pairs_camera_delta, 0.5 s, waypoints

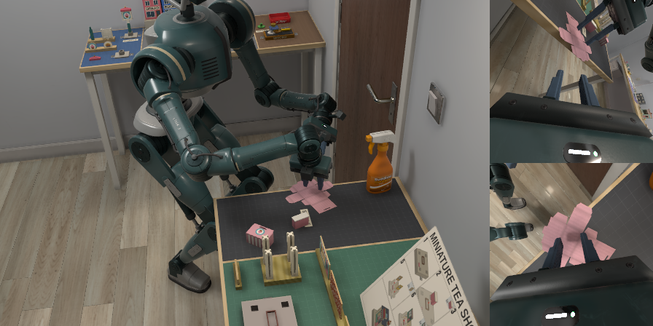R 203 61 1625, 17 60 78, 91 20 -35, 34. L 222 -22 1756, -24 85 -47, -85 -42 -33, 31. Base. Camera 1060, -6 -80 -59

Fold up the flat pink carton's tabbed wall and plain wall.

R: position x=-8 y=-8 z=+1 rotation rx=+0.8 ry=+8.9 rz=+6.7 grip=-34 | L: position x=+11 y=+27 z=-16 rotation rx=-1.8 ry=-22.5 rz=+27.9 grip=-5 | base forward=+0 left=+0 turn_left=+0.0
